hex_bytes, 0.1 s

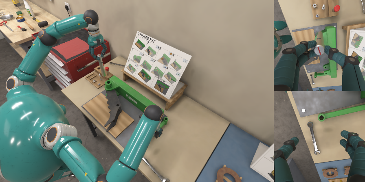R 63 736 319, -1 100 0, 79 1 61, 98, tips 0 -58 146, 12 57 147, -12 57 147. L -229 572 779, -1 100 0, 82 1 58, 14, tips 0 18 144, 12 -14 146, -12 -12 146. Base. Camera 900, 0 75 66, 100 0 0

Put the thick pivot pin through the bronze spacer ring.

80080080080080080038180080080080080080080080080076A80E810807806879FF9800800800800800800800800800800800800
